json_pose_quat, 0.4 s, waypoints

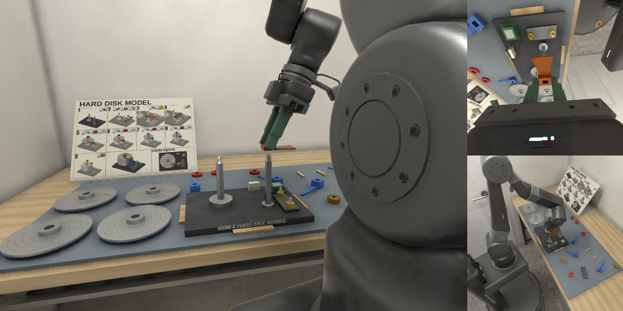R 400 -50 171, 7 42 -90, -98 18 1, 26. Base. Camera -23 175 261, 92 -32 -24, -34 -94 -3
{"arm": {"position": [0.400, -0.050, 0.171], "rotation": [0.166, -0.625, 0.749, 0.142], "gripper": 0.026}, "base": [0.000, 0.000, 0.000]}

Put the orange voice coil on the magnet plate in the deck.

{"arm": {"position": [0.400, -0.050, 0.105], "rotation": [0.165, -0.630, 0.746, 0.139], "gripper": 0.017}}
